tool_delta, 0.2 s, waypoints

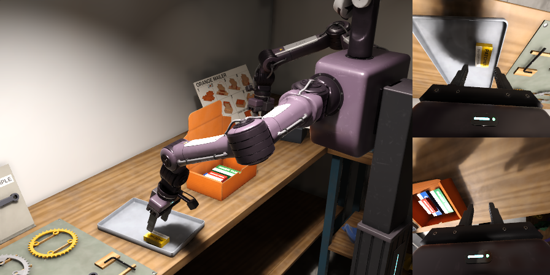R 222 764 1838, -8 99 -11, 77 14 63, 35. L -145 844 1252, -28 94 19, -55 0 -84, 60. Base. Camera 1770, 0 41 91, 100 -1 0

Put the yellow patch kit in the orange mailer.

R500500500 L504500508500500499494 B500500500
